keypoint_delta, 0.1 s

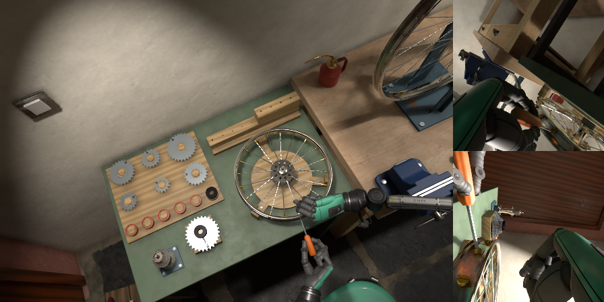R 102 1034 265, -76 42 50, -64 -31 -71, 0, tips 21 44 80, 18 46 124, 6 44 75, -10 40 66, -23 39 60. L 138 1125 153, -27 -17 95, -89 -33 -31, 11, tips 15 -32 124, 24 -58 125, 6 -58 125, -10 -43 56, -22 -41 51. Base. Camera 1181, -10 91 39, 99 11 0

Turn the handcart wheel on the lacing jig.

Rt500500500i500501500m500500500r500500501l500500500 L500500500509505504490495497t504480493i498511496m500509496r500500500l500500500 B500500500
